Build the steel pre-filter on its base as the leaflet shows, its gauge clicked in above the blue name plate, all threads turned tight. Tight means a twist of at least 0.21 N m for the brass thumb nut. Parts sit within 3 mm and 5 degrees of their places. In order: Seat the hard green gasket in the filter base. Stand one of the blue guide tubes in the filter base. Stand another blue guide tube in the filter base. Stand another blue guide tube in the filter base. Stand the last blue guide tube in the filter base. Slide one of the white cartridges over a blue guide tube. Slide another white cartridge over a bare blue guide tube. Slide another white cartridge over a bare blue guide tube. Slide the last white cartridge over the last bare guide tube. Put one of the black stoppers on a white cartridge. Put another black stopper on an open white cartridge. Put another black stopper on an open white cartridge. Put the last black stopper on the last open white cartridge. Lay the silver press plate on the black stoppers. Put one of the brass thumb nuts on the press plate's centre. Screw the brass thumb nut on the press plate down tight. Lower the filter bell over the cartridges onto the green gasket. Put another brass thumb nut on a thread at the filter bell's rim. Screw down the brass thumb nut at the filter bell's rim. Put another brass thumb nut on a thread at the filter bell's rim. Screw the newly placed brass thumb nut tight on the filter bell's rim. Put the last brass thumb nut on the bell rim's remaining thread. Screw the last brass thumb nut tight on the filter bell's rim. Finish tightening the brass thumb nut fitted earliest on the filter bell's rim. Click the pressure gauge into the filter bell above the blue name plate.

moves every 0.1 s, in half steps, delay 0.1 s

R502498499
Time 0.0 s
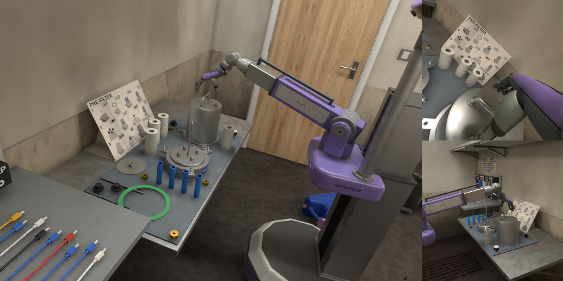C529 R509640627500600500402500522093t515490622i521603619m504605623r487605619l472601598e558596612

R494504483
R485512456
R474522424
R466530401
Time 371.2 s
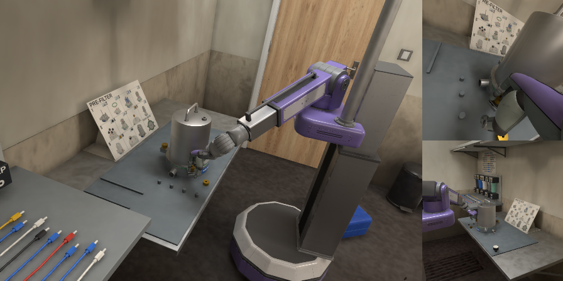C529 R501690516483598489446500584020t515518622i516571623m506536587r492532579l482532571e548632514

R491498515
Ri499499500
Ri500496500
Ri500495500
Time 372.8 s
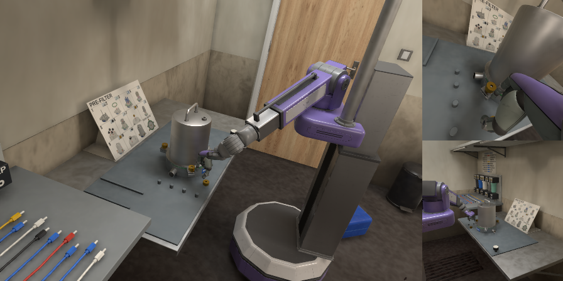C529 R511690516483598489446500584021t515518622i515573623m506536587r492532579l482532571e557632515

R467498495
R462498497
R458500510i500508501
R459500527i500511501
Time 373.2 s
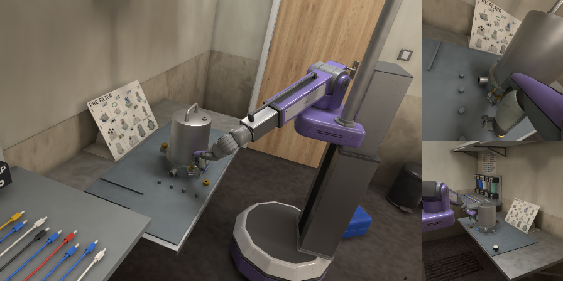C529 R504690514483598489446500584019t515518622i515569622m506536587r492532579l482532571e551632513

R474500536i499513501
R498500529i499511500
R516498517i499501500
R526498508i500497500
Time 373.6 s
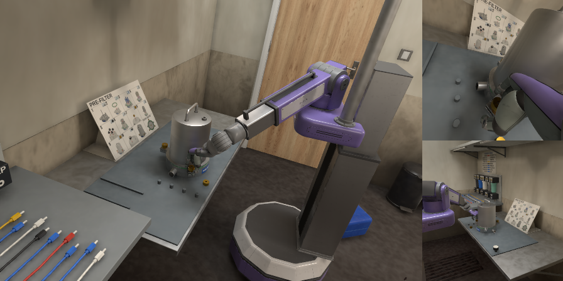C529 R501690520483598489446500584025t515518622i515581623m506536587r492532579l482532571e546632517

R532498508i500496500
R539500509i500495500
R543498498i499492500
R545498478i500489500
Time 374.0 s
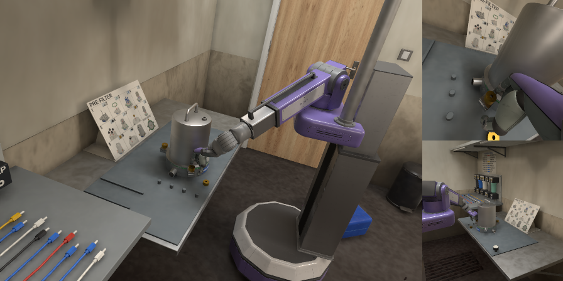C529 R507690521483598489446500584027t515518622i515585623m506536587r492532579l482532571e552632519

R530498469i501488500
R507498473i502489500
R486498482i500497500
R474498490i500503500
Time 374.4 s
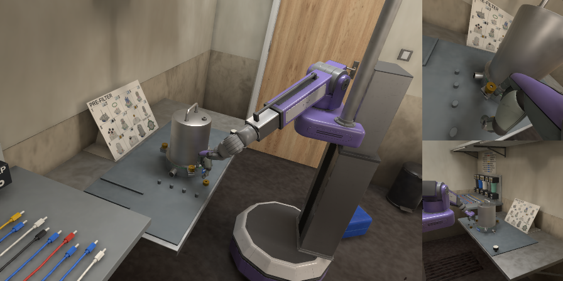C529 R511690516483598489446500584021t515518622i515573623m506536587r492532579l482532571e556632515

R467498495
R463498497i500505500
R458500510i499508501
R458500528i499511501
